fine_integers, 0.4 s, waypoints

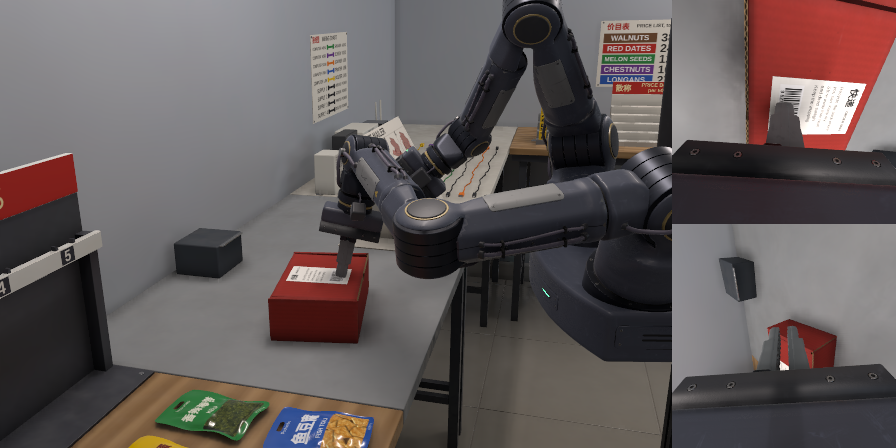R 451 -234 168, 77 -5 -64, -64 4 -77, 8. L 533 -38 92, 21 -1 -98, 98 -2 21, 0. Base. Camera 455 1141 545, 7 -95 -29, -100 -7 -2
45095,-23414,16775,-16581,17552,-8249,834,53270,-3841,9170,21338,20795,2171,0,0,0,0

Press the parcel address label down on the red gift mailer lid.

45206,-23476,16745,-16511,17540,-8248,4834,52869,-2100,12069,21365,20818,2136,2,7,3,2
